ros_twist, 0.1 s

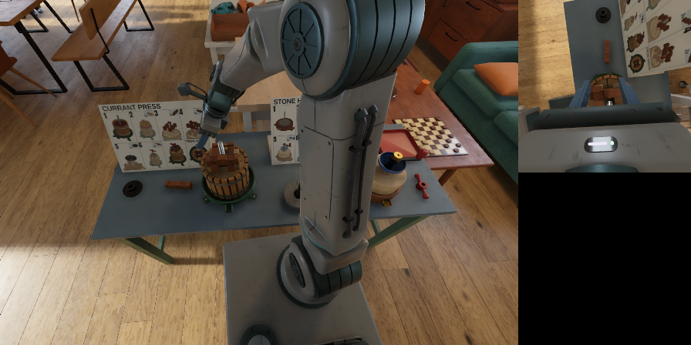R 469 252 326, 5 48 -88, 99 -12 0, 52. Base. Head -8 57. Camera -7 140 819, 54 -8 -84, -15 -99 0

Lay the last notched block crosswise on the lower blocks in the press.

twist: {linear: {x: 0.046, y: 0.161, z: -0.150}, angular: {x: -0.51, y: 0.05, z: -0.10}}
gripper: {position: 0.052}
cmd_vel: {linear: {x: 0.000, y: 0.000}, angular: {z: 0.00}}
head: {pan: 0.00, tilt: 0.00}
